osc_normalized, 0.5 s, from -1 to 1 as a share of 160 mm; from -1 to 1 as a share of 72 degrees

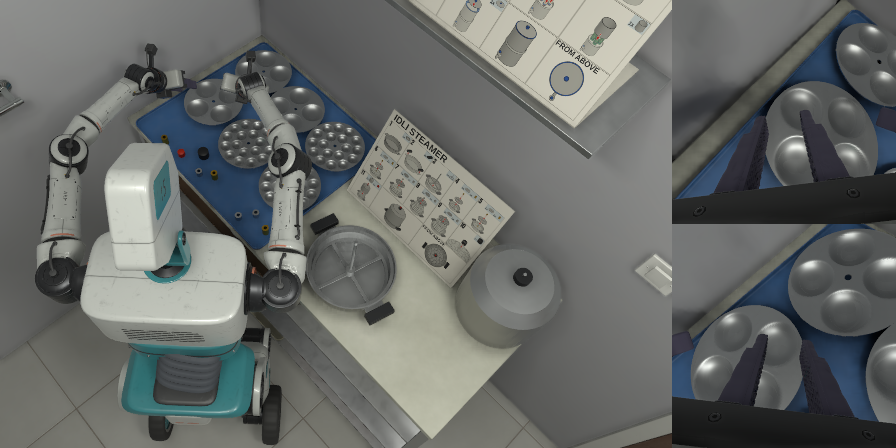R 779 -52 918, 58 28 -77, -1 -94 -34, 38. L 781 104 917, 57 -28 -77, -1 -94 34, 38. Base. Camera -449 -299 2394, 47 -4 -88, 3 -100 6

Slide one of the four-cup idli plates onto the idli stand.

[-0.002, -0.021, -0.223, -0.001, 0.000, 0.042, 0.41, -0.046, 0.013, -0.221, -0.001, 0.000, 0.043, 0.41, 0.000, 0.000, 0.000]
